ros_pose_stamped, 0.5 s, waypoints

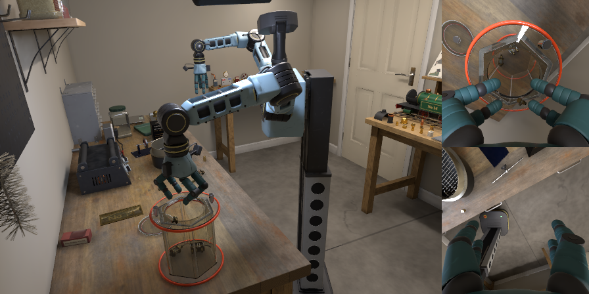R 438 -332 300, -1 0 -100, 1 -100 0, 112, tips 19 -66 131, 19 66 131, -19 66 131, -19 -66 131. L 338 638 211, 0 0 -100, -88 47 0, 39, tips 19 28 112, 19 -28 112, -19 -27 112, -19 27 112. Base. Camera 139 1324 642, 12 -92 -38, -99 -11 -6
right_pose: {position: {x: 0.4380, y: -0.3324, z: 0.2996}, orientation: {x: 1.000, y: 0.004, z: -0.003, w: 0.002}}
right_gripper: {position: 0.1117}
right_thumb: {thumb_x: 0.0186, thumb_y: -0.0659, thumb_z: 0.1311}
right_index: {index_x: 0.0186, index_y: 0.0657, index_z: 0.1312}
right_middle: {middle_x: -0.0186, middle_y: 0.0657, middle_z: 0.1312}
right_ring: {ring_x: -0.0186, ring_y: -0.0657, ring_z: 0.1312}
left_pose: {position: {x: 0.3380, y: 0.6379, z: 0.2112}, orientation: {x: -0.515, y: 0.857, z: 0.002, w: 0.001}}
left_gripper: {position: 0.0391}
left_thumb: {thumb_x: 0.0186, thumb_y: 0.0277, thumb_z: 0.1120}
left_index: {index_x: 0.0186, index_y: -0.0276, index_z: 0.1118}
left_middle: {middle_x: -0.0186, middle_y: -0.0273, middle_z: 0.1116}
left_ring: {ring_x: -0.0186, ring_y: 0.0273, ring_z: 0.1116}
base: {forward: 0.0000, left: 0.0000, turn_left: 0.000}

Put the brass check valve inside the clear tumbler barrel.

right_pose: {position: {x: 0.4380, y: -0.3327, z: 0.2997}, orientation: {x: 1.000, y: 0.004, z: -0.004, w: 0.001}}
right_thumb: {thumb_x: 0.0186, thumb_y: -0.0658, thumb_z: 0.1312}
left_pose: {position: {x: 0.3372, y: 0.6770, z: 0.2185}, orientation: {x: -0.755, y: 0.655, z: 0.020, w: 0.011}}
left_gripper: {position: 0.0204}
left_thumb: {thumb_x: 0.0186, thumb_y: 0.0179, thumb_z: 0.1057}
left_index: {index_x: 0.0186, index_y: -0.0139, index_z: 0.1036}
left_middle: {middle_x: -0.0186, middle_y: -0.0136, middle_z: 0.1033}
left_ring: {ring_x: -0.0186, ring_y: 0.0137, ring_z: 0.1034}
